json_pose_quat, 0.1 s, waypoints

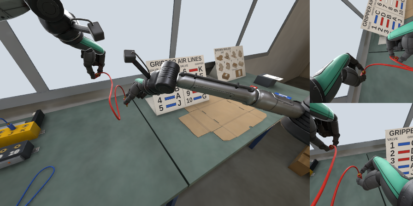R 562 90 184, 2 66 -75, 100 -1 2, 3, tips 15 34 124, 16 58 125, 6 45 63, -10 43 56, -22 42 51. L 591 193 278, 11 25 -96, -94 34 -2, 3, tips 14 -35 124, 17 -59 126, 7 -45 63, -10 -43 56, -22 -42 51. Base. Camera 192 -4 428, 81 -4 -58, -4 -100 1
{"right": {"position": [0.562, 0.090, 0.184], "rotation": [0.243, -0.662, -0.661, -0.256], "gripper": 0.003, "thumb": [0.015, 0.034, 0.124], "index": [0.016, 0.058, 0.125], "middle": [0.006, 0.045, 0.063], "ring": [-0.010, 0.043, 0.056], "little": [-0.022, 0.042, 0.051]}, "left": {"position": [0.591, 0.193, 0.278], "rotation": [0.121, -0.568, 0.811, 0.072], "gripper": 0.003, "thumb": [0.014, -0.035, 0.124], "index": [0.017, -0.059, 0.126], "middle": [0.007, -0.045, 0.063], "ring": [-0.010, -0.043, 0.056], "little": [-0.022, -0.042, 0.051]}, "base": [0.000, 0.000, 0.000]}

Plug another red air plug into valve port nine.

{"right": {"position": [0.554, 0.064, 0.237], "rotation": [0.252, -0.656, -0.661, -0.262], "gripper": 0.000, "thumb": [0.016, 0.048, 0.119], "index": [0.018, 0.044, 0.120], "ring": [-0.010, 0.044, 0.056], "little": [-0.021, 0.041, 0.051]}, "left": {"position": [0.563, 0.173, 0.247], "rotation": [-0.059, -0.634, 0.769, -0.055], "gripper": 0.000, "thumb": [0.016, -0.045, 0.121], "index": [0.018, -0.049, 0.123], "ring": [-0.010, -0.044, 0.055], "little": [-0.021, -0.042, 0.051]}}
